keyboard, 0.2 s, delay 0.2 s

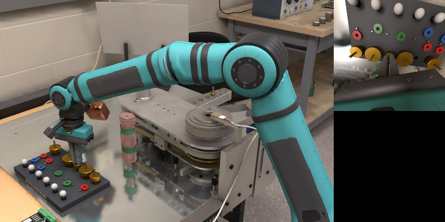R -280 671 1012, 0 100 0, -93 0 38, 5. Base. Camera 730, 0 45 90, 100 0 0

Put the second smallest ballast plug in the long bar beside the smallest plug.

> d2 r38 w1 e1 x5
